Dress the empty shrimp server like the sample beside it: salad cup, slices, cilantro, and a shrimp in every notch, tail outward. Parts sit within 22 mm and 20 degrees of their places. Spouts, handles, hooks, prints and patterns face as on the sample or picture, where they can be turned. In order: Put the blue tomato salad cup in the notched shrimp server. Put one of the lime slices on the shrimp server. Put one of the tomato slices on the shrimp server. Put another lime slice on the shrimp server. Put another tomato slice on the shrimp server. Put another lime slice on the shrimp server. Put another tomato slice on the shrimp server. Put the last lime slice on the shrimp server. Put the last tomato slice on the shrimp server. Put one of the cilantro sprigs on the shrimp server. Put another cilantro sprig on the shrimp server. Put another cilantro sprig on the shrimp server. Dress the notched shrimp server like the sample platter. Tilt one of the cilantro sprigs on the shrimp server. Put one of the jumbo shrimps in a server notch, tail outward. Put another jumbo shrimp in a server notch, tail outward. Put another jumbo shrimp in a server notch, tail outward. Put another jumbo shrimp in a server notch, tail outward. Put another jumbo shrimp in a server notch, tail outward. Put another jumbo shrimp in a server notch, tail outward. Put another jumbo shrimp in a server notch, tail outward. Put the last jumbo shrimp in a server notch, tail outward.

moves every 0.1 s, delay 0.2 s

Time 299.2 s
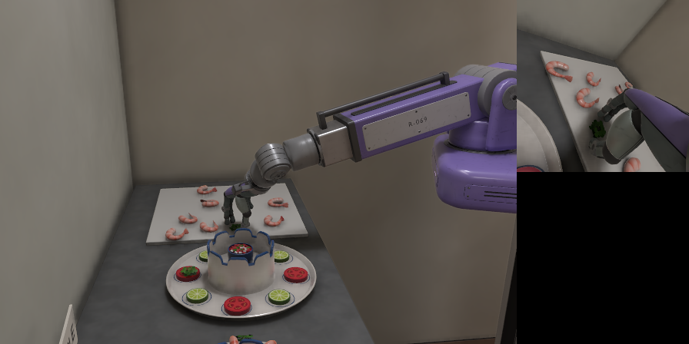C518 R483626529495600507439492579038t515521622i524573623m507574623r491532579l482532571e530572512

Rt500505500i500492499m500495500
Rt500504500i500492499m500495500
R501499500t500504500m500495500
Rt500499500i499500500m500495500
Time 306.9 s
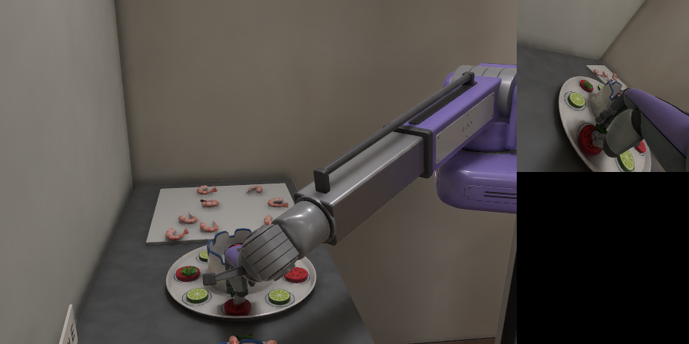C518 R487623445493597524473475593014t516531622i523563623m507557624r492530576l482531568e520576426

R502499496496500499500t499490500i500512500m500516499
R501498496497500499500i500509500r500501502l500501502
R501496498498500499500t499496500i500504500l500500502
R501493500t499500500i500500499
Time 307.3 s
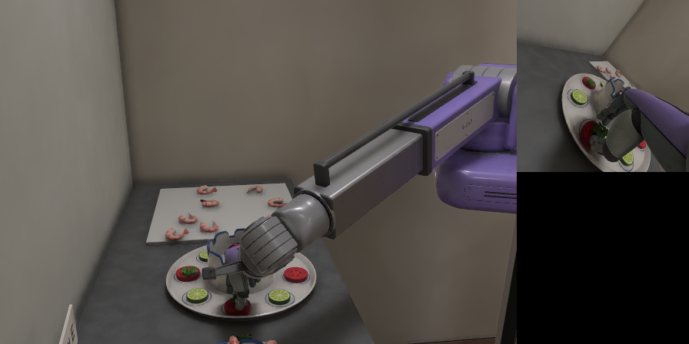C518 R488623443494598519473480594035t515522622i523573624m507571623r492531577l482532569e520574426

R501487501t500501500l500500501
R501482501
R501481501
R500483501
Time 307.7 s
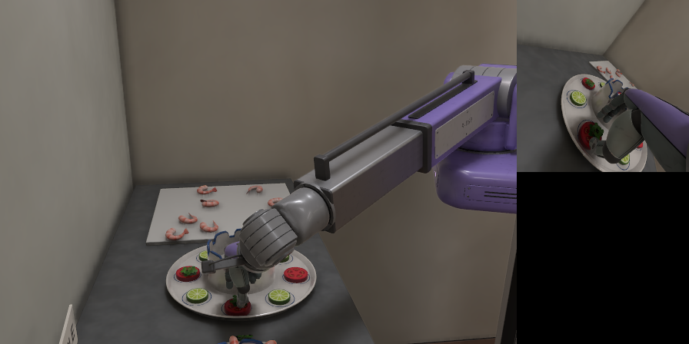C518 R488619443495598518473481594037t515522622i523573623m507573623r492531578l482532570e520570426

R500490501
R500495501
hold
hold
